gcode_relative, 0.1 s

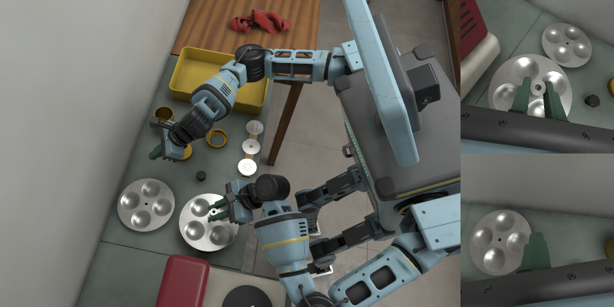R 700 -164 122, 64 -2 -77, -2 -100 2, 0. L 548 54 132, 70 -5 -71, -7 -100 0, 21. Base. Camera 627 397 1107, -14 -47 -87, -98 18 6

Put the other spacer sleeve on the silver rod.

T2 G91 G1 X3.8 Y-0.8 Z-1.6 A0.0 B0.0 C0.0 S10.0
